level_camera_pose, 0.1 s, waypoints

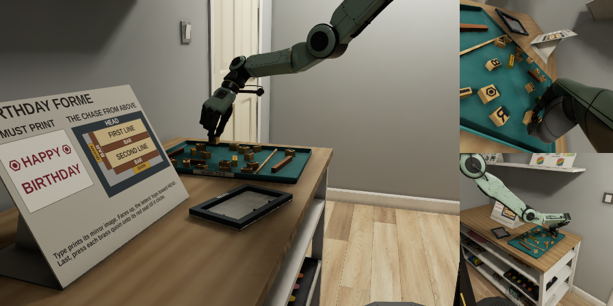R -54 293 1409, -23 97 9, -49 -4 -87, 9, tips 20 36 148, 21 76 150, 8 53 83, -13 49 74. Base. Camera 349, 0 24 97, 100 0 0
R486573602477597509451496413009t500500500i500500500m500500500r500500500 B500500500

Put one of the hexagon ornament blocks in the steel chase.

R488569594477597508451496413000t501511497i502489497m500500495r500501496
